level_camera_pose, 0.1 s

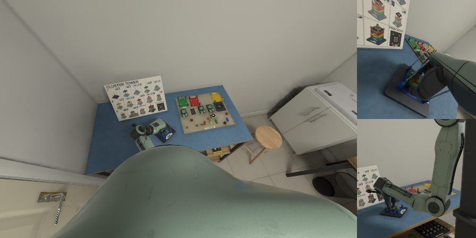R -135 823 422, 11 99 12, 67 -16 72, 18, tips 20 31 148, 20 81 150, 8 54 76, -14 52 67. Base. Camera 870, 0 85 53, 100 0 0
R466706355511599512567484572018t500500500i500500500m500500500r500500500 B500500500

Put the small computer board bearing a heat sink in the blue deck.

R466708355511599512567484572002t502518495i503482495
